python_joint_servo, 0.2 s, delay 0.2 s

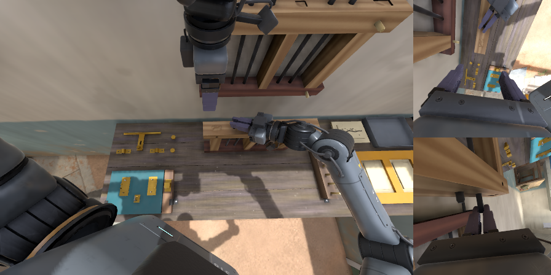R joints 56 37 -59 107 -50 11 57, 463 45 330, -1 90 -43, -100 -1 0, 11. L joints 153 24 -120 110 -72 52 -70, 400 126 541, 0 0 -100, -86 -51 0, 81. Torso joints 556. Base. Camera 207 26 812, 30 16 -94, 48 -88 0
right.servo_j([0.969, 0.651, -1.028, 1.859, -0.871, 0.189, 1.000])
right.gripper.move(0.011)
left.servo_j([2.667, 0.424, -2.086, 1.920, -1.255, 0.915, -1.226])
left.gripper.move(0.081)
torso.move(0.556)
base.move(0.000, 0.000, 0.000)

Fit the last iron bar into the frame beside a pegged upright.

right.servo_j([0.938, 0.648, -1.046, 1.836, -0.851, 0.187, 0.954])
right.gripper.move(0.008)
